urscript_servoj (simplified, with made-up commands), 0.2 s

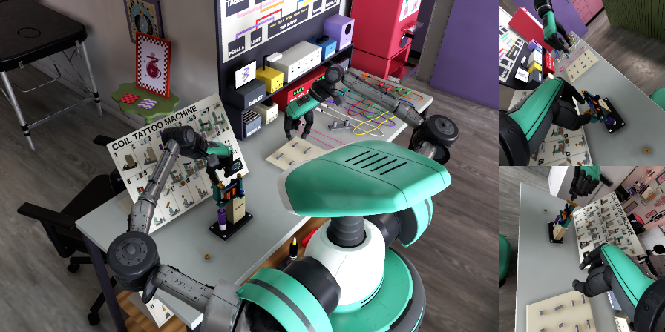R joints -15 91 39 104 118 -78 -38, 423 -366 1120, 0 0 -100, 59 81 0, 15, tips 15 26 125, 15 68 125, 6 43 74, -10 40 66, -21 39 59. L joints 103 23 -82 85 117 -68 -33, 463 -73 1119, -1 -5 -100, 6 100 -5, 11, tips 15 -28 125, 15 -65 126, 6 -43 74, -10 -40 66, -21 -39 59. Torso joints 278. Base. Camera -223 566 1950, 51 -56 -65, -74 -67 0
right: servoj([-0.2655, 1.5917, 0.6783, 1.8100, 2.0669, -1.3674, -0.6552])
right: rq_move(216)
right: set_thumb([0.015, 0.026, 0.125])
right: set_index([0.015, 0.068, 0.125])
right: set_middle([0.006, 0.043, 0.074])
right: set_ring([-0.010, 0.040, 0.066])
right: set_little([-0.021, 0.039, 0.059])
left: servoj([1.7951, 0.4101, -1.4305, 1.4842, 2.0431, -1.1802, -0.5737])
left: rq_move(225)
left: set_thumb([0.015, -0.028, 0.125])
left: set_index([0.015, -0.065, 0.126])
left: set_middle([0.006, -0.043, 0.074])
left: set_ring([-0.010, -0.040, 0.066])
left: set_little([-0.021, -0.039, 0.059])
set_torso([0.278])
set_base([0.000, 0.000, 0.0000])

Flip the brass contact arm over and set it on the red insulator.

right: servoj([-0.2648, 1.5928, 0.6791, 1.8095, 2.0678, -1.3681, -0.6547])
right: rq_move(217)
right: set_ring([-0.010, 0.040, 0.065])
left: servoj([1.7878, 0.4207, -1.4624, 1.5039, 2.0389, -1.1421, -0.5743])
left: set_middle([0.006, -0.044, 0.074])
left: set_ring([-0.010, -0.041, 0.065])
set_base([0.000, 0.000, -0.0001])
